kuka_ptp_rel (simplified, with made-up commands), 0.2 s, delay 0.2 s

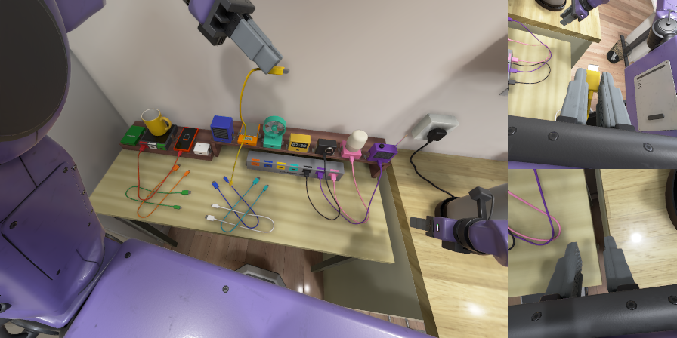R joints 55 109 109 136 59 57 14, 401 -387 148, 43 5 -90, 12 -99 0, 28. L joints 169 -19 -16 95 128 -146 142, 422 82 517, -24 -81 -53, -95 7 32, 16. Torso joints 827. Base. Head 16 57. Camera 117 21 679, 52 15 -84, 28 -96 0

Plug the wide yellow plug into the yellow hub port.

R: PTP_REL {A1 0.01, A2 0.10, A3 -0.07, A4 -0.03, A5 0.13, A6 -0.15, A7 -0.09}
R: GRIP(28.6)
L: PTP_REL {A1 0.30, A2 -0.14, A3 0.25, A4 0.08, A5 0.00, A6 0.17, A7 0.13}
L: GRIP(0.9)
